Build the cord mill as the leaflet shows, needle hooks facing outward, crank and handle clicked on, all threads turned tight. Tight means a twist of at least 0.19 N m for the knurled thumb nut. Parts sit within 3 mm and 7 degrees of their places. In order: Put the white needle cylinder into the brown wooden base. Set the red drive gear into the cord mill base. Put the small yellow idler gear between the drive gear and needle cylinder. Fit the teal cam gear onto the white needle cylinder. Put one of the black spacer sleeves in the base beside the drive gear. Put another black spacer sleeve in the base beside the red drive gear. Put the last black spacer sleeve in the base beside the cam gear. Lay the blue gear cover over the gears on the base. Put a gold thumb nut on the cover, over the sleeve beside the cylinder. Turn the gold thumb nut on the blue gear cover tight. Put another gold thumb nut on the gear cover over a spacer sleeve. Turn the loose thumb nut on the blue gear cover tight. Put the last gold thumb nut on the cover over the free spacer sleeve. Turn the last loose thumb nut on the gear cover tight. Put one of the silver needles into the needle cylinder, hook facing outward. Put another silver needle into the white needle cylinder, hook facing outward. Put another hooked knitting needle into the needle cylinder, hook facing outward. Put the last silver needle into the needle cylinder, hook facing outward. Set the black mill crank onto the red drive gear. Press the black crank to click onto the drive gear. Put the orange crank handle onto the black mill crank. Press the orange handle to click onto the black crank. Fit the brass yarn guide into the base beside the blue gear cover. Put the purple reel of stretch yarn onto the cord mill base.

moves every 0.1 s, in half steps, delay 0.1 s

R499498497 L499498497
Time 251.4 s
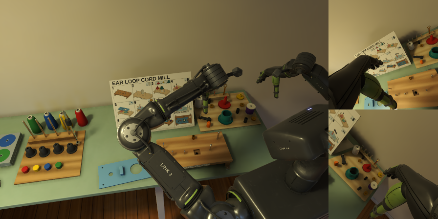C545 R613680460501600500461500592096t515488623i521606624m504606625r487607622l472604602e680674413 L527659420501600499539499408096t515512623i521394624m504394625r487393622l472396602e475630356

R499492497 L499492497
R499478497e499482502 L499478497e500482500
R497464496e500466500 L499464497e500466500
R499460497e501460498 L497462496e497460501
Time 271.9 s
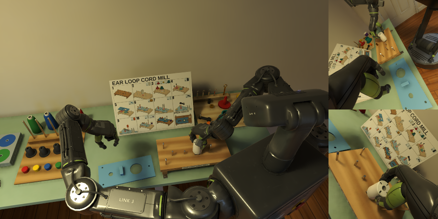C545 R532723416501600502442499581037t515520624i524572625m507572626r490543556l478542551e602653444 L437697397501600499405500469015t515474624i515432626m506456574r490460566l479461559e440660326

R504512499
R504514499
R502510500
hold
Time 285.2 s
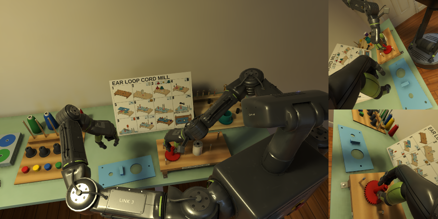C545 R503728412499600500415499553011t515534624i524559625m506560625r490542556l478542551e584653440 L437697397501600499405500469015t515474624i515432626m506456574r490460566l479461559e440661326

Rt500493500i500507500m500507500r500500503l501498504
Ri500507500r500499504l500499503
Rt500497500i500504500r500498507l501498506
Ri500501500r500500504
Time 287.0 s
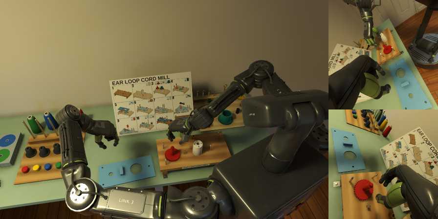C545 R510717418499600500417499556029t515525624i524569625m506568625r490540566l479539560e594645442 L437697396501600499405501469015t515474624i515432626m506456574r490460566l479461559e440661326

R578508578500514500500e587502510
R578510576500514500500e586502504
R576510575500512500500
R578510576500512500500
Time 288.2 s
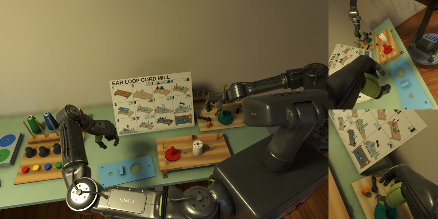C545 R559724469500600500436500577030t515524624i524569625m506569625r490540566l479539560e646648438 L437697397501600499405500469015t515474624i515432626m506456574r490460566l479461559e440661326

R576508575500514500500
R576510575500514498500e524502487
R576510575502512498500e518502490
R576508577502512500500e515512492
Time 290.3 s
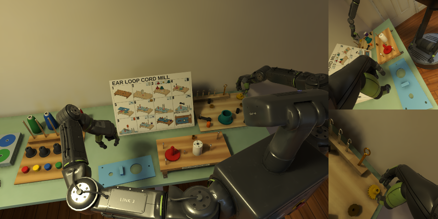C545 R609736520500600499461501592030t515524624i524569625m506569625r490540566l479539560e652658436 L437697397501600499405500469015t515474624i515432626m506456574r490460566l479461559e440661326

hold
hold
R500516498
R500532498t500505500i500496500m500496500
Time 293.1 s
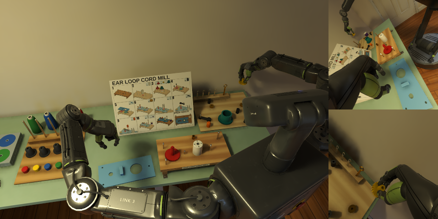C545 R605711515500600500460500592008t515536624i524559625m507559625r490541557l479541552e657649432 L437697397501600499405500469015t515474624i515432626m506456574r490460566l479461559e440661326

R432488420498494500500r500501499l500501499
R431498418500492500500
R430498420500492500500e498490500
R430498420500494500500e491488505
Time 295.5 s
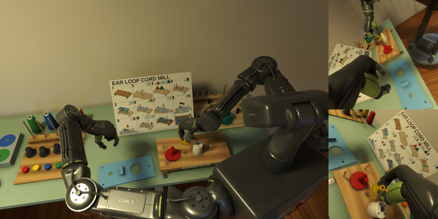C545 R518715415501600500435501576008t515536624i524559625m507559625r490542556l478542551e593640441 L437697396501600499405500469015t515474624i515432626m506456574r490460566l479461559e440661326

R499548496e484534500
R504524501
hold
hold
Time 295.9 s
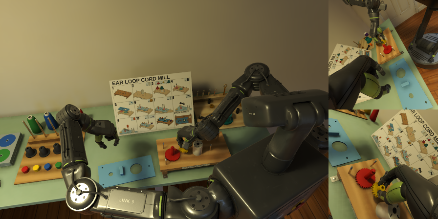C545 R517724414500600499435501576008t515536624i524559625m507559625r490542556l478542551e588647441 L437697397501600499405500469015t515474624i515432626m506456574r490460566l479461559e440661326

hold
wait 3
R504498501
hold
hold
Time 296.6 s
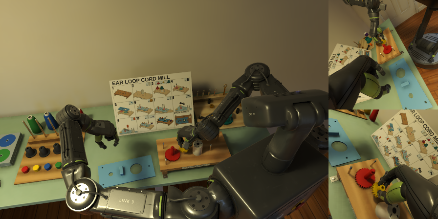C545 R517724414500600500435500576008t515536624i524559625m507559625r490542556l478542551e589647441 L437697397501600499405500469015t515474624i515432626m506456574r490460566l479461559e440661326

hold
R504504499502492500500t500515495m499491496r500501500
R506510497504486501500
R506512497504490503500
R506512497502494502500
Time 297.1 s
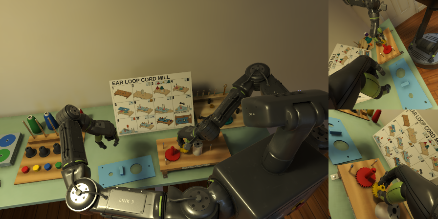C545 R517725414500600501431499572008t515536624i524559625m506558625r490543556l478542551e590648441 L437697397501600499405500469015t515474624i515432626m506456574r490460566l479461559e440661326

R504512499
R502510498
R502514500
R502522498
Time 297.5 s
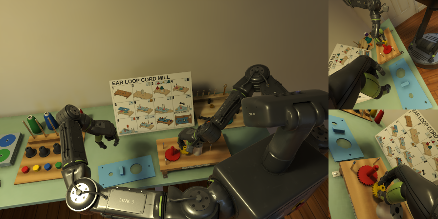C545 R518728414499600502429498570008t515536624i524559625m506558625r490543556l478542551e590650442 L437697397501600499405500469015t515474624i515432626m506456574r490460566l479461559e440661326

R502526498
R504522501e492514497
R504512501e492502497
Re498498500
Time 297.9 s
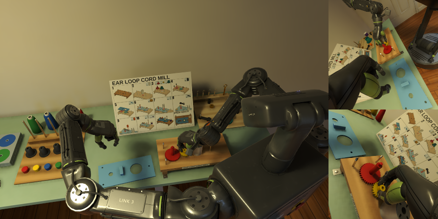C545 R518733413499600502429498570008t515536624i524559625m506558625r490543556l478542551e589654441 L437697397501600499405500469015t515474624i515432626m506456574r490460566l479461559e440661326

hold
R504500499
Rt501511496i498494498m500494497
Rt500504499i499498499m500498499
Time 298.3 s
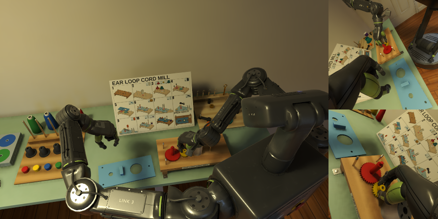C545 R518734413499600502429498570008t515536624i524559625m506559625r490543556l478542551e589653441 L437697397501600499405500469015t515474624i515432626m506456574r490460566l479461559e440661326

Rt500499500i500501500m500501500
Rt500497500i500503500m500503500
Rt500495500i500504500m500505500
Rt500492500i500506500m500507500r500498503l501498502
Rt500491500i500506499r500498506l500499503
Rt500492500i500503500m500502500r500499504l500499504
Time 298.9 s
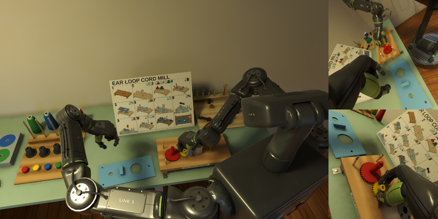C545 R518734413499600502429498570021t515530624i524565626m506565625r490542557l478541552e589653441 L437697397501600499405500469015t515474624i515432626m506456574r490460566l479461559e440661326

Rt500498500r500499503l500499503
Rt500501500i500499500r500500502l501497504
Rl501498503
Rt500502500r500500502l501500504
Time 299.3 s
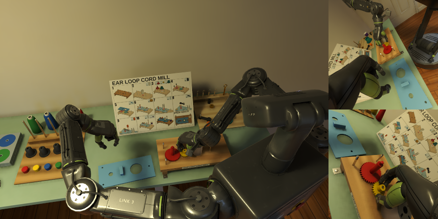C545 R518734413499600502429498570026t515526624i524567625m506566625r490541562l479539557e589653441 L437697397501600499405500469015t515474624i515432626m506456574r490460566l479461559e440661326

Rr500500502l500500502
R502496500r500500502
R502480500r500500502l500500501
R502464500
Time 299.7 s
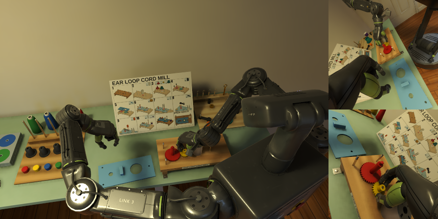C545 R518734413499600502429498570024t515527624i524567625m506566625r490541564l478539559e589653441 L437697397501600499405500469015t515474624i515432626m506456574r490460566l479461559e440661326

R504448501
R508438503t500493500i500507500m500507500
R524432519t500481500i500518500m500519500e540446504
R545434543t500478500i500522500m500522500
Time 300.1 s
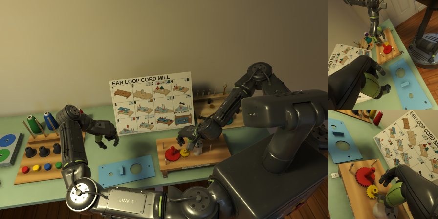C545 R519722414499600502429498570031t515524624i524570625m506570625r490541565l479539560e592647442 L437697396501600499405500469015t515474624i515432626m506456574r490460566l479461559e440661326

R564456561500498500500
R575482573
R580496578498498500500e615496500
R580498578
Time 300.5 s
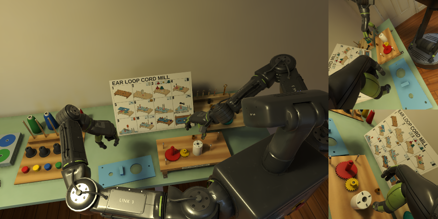C545 R532715428499600501428498570069t515505624i524589625m506589625r490541565l479539560e612640444 L437697397501600499405500469015t515474624i515432626m506456574r490460566l479461559e440661326

R578498578500498498500
R578498578500498498500
R580498578e597504471
R580500578e585502468
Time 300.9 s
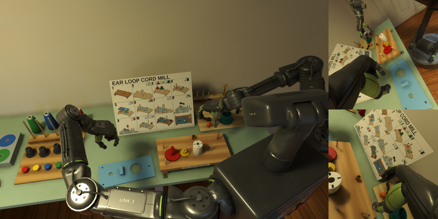C545 R549715445500600501427500569070t515504624i524590625m506589625r490541565l479539560e636641441 L437697397501600499405500469015t515474624i515432626m506456574r490460566l479461559e440661326

R580498578500498500500e582518465
R578498578498498500500e573528466
R580500578
R576506575500498498500
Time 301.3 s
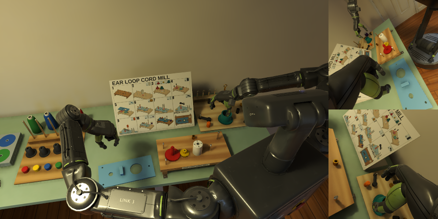C545 R566715462500600499427500568070t515504624i524590625m506589625r490541565l479539560e655644433 L437697397501600499405500469015t515474624i515432626m506456574r490460566l479461559e440661326

R564534561e529530484
R548564545
R527570526
R509560509
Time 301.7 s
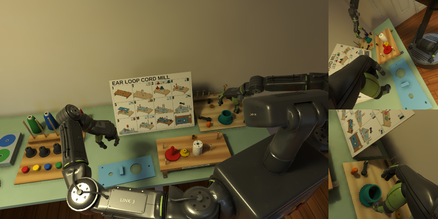C545 R578725474500600499426501568070t515504624i524590625m506589625r490541565l479539560e662650429 L437697397501600499405500469015t515474624i515432626m506456574r490460566l479461559e440661326

R500534498
hold
hold
hold
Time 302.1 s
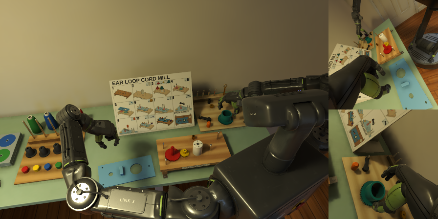C545 R578731475501600499426501567070t515504624i524590625m506589625r490541565l479539560e661653430 L437697397501600499405500469015t515474624i515432626m506456574r490460566l479461559e440661326

hold
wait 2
R498498498
hold
hold
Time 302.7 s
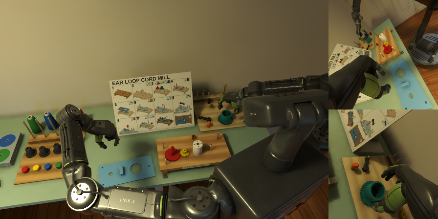C545 R578731475501600500426501567070t515504624i524590625m506589625r490541565l479539560e660653430 L437697397501600499405500469015t515474624i515432626m506456574r490460566l479461559e440661326

hold
R500516498
R500534498500498502500t500507500i500494500m500495500
R500536498
R500528498t500507500i500494500m500495500
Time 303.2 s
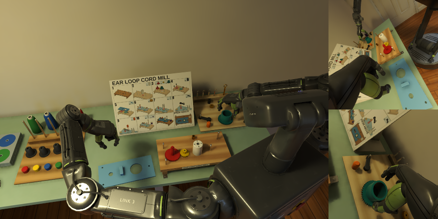C545 R578735475500600499426501567068t515505624i524589625m506588625r490541565l479539560e660654431 L437697397501600499405500469015t515474624i515432626m506456574r490460566l479461559e440661326

R500514498500500500500t500505500i500494500m500495500
Rt500504500i500494500m500495500
Rt500504500i500495500m500495500
Rt500504500i500495500m500495500
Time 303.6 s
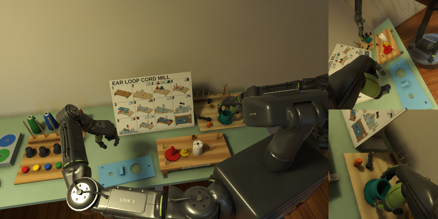C545 R578739475500600499426501567053t515513624i524580625m506582625r490541565l479539560e659655432 L437697397501600499405500469015t515474624i515432626m506456574r490460566l479461559e440661326

Rt500499500i500501500m500498500
Rt500508499i499497500m500497499l500500499
Rt501518498i499493499m500493498r500500497l501500497
Rt501525496i499489499m500490498
Rt501523496m500490497r500500497
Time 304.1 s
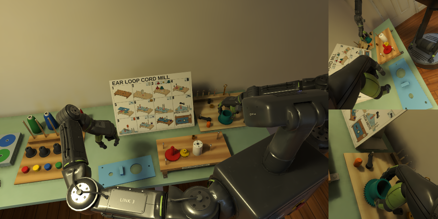C545 R578739475500600499426501567049t515515624i524578625m506579625r490541564l479539558e659655432 L437697397501600499405500469015t515474624i515432626m506456574r490460566l479461559e440661326

Rt501523495i499487498m500487497r500500497l501500497
hold
Rr500500497
R500494500r500500497l500500498
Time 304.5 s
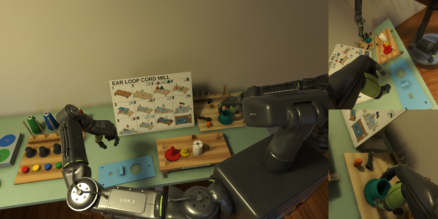C545 R578739475500600499426501567048t515516624i524578625m506579625r490541561l479539555e659655432 L437697397501600499405500469015t515474624i515432626m506456574r490460566l479461559e440661326

R500472500
R498444498
R493418489t502523495r499501498l500501498e512470490
R483404475500498500500
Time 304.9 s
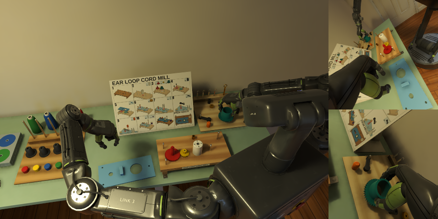C545 R578731475500600499426501567048t515516624i524578625m506579625r491540558l479539553e660654431 L437697397501600499405500469015t515474624i515432626m506456574r490460566l479461559e440661326

R466418451500496500500
R449444430500492500500
R437464418500492500500r500501499l500501499
R433472414500492500500e458478524
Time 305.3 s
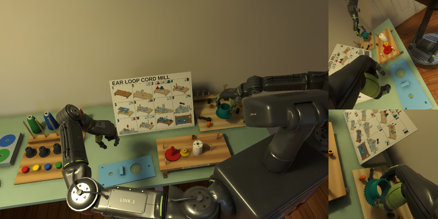C545 R569716463500600500423500564048t515516624i524578625m506579625r490541557l479540552e661648430 L437697397501600499405500469015t515474624i515432626m506456574r490460566l479461559e440661326

R434478412498490500500
R436478412498490500500
R436478412500492500500
R434476412500492500500
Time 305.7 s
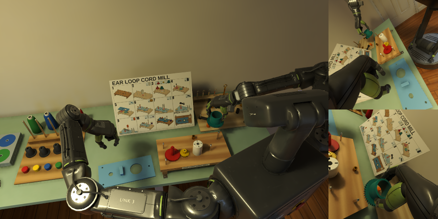C545 R555711445500600499419501559048t515516624i524578625m506579625r490542556l478541551e651644435 L437697397501600499405500469015t515474624i515432626m506456574r490460566l479461559e440661326

R434476412500490500500e415476529
R436478412500490502500e410470522
R439482417500492502500
R444492424498492500500
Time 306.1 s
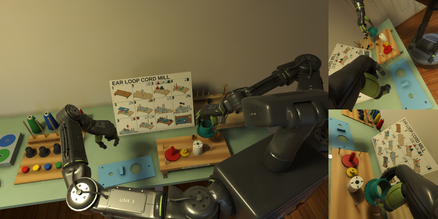C545 R540707426500600499415500553048t515516624i524578625m506579625r490542556l478541551e633639441 L437697397501600499405500469015t515474624i515432626m506456574r490460566l479461559e440661326

R459508444498494500500
R478522467t503523495r500501500l500501500
R494516487500498502500
hold
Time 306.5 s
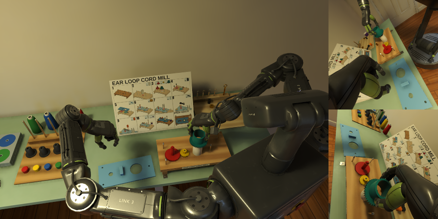C545 R532709416500600499414501550048t516516624i524578625m506579625r490542556l478541551e617639443 L437697396501600499405500469015t515474624i515432626m506456574r490460566l479461559e440661326

hold
R502498498
hold
R502504498
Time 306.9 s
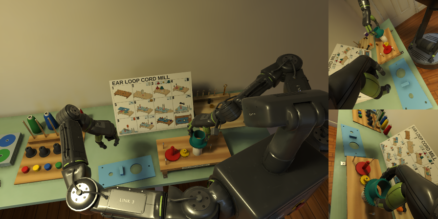C545 R532710416500600499413501550048t516516624i524578625m506578625r490543556l478542551e617640444 L437697397501600499405500469015t515474624i515432626m506456574r490460566l479461559e440661326

R506510499502498500500
R506512497
R504512499
R502512498
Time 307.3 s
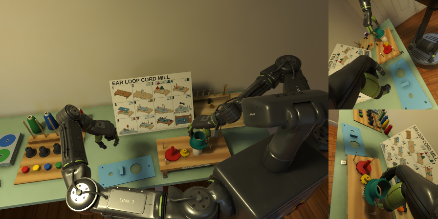C545 R533712416500600500413500549047t516516624i524578625m506578625r490543556l478542551e617641444 L437697397501600499405500469015t515474624i515432626m506456574r490460566l479461559e440661326

R502510500
R502516498
R504524499
R504526499t501523495e495516503
